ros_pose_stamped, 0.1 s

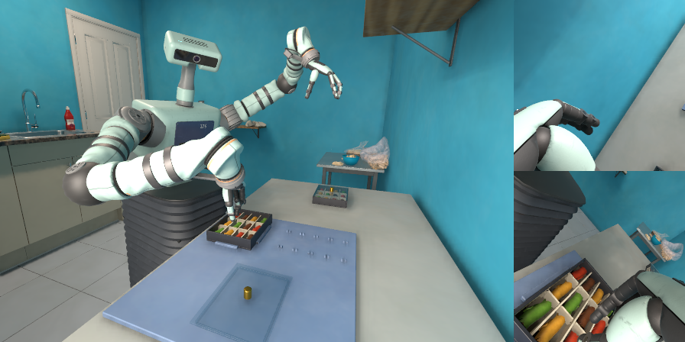R 505 -216 81, -1 4 -100, -29 96 4, 7, tips 12 25 105, 13 53 106, 5 37 62. L 561 160 378, 0 0 -100, -100 0 0, 81, tips 13 10 103, 18 -89 104, 3 -90 105. Camera 869 -656 329, -55 80 -24, 82 57 2
right_pose: {position: {x: 0.5055, y: -0.2158, z: 0.0809}, orientation: {x: 0.148, y: -0.989, z: -0.021, w: 0.003}}
right_gripper: {position: 0.0070}
right_thumb: {thumb_x: 0.0124, thumb_y: 0.0253, thumb_z: 0.1048}
right_index: {index_x: 0.0127, index_y: 0.0532, index_z: 0.1055}
right_middle: {middle_x: 0.0053, middle_y: 0.0367, middle_z: 0.0625}
left_pose: {position: {x: 0.5614, y: 0.1600, z: 0.3778}, orientation: {x: 0.707, y: -0.707, z: -0.001, w: 0.001}}
left_gripper: {position: 0.0806}
left_thumb: {thumb_x: 0.0127, thumb_y: 0.0103, thumb_z: 0.1033}
left_index: {index_x: 0.0178, index_y: -0.0890, index_z: 0.1043}
left_middle: {middle_x: 0.0034, middle_y: -0.0895, middle_z: 0.1053}

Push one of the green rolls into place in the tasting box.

right_pose: {position: {x: 0.4731, y: -0.2237, z: 0.0764}, orientation: {x: 0.135, y: -0.991, z: -0.022, w: 0.003}}
right_gripper: {position: 0.0072}
right_thumb: {thumb_x: 0.0123, thumb_y: 0.0253, thumb_z: 0.1047}
right_index: {index_x: 0.0128, index_y: 0.0533, index_z: 0.1056}
right_middle: {middle_x: 0.0052, middle_y: 0.0368, middle_z: 0.0619}
left_pose: {position: {x: 0.5610, y: 0.1595, z: 0.3782}, orientation: {x: 0.707, y: -0.707, z: -0.001, w: 0.000}}
